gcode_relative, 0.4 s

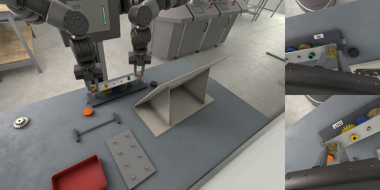R 478 -135 933, 0 0 -100, 28 96 0, 27. L 481 119 934, 0 0 -100, 42 91 0, 27. Base. Camera 1010 -214 1401, -57 40 -71, 52 85 6

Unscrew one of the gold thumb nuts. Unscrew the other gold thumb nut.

T1 G91 G1 X0.4 Y-1.8 Z0.0 A-0.4 B-0.3 C-39.9 S38.7
T2 G91 G1 X0.2 Y0.3 Z0.1 A0.0 B0.0 C-39.7 S38.5
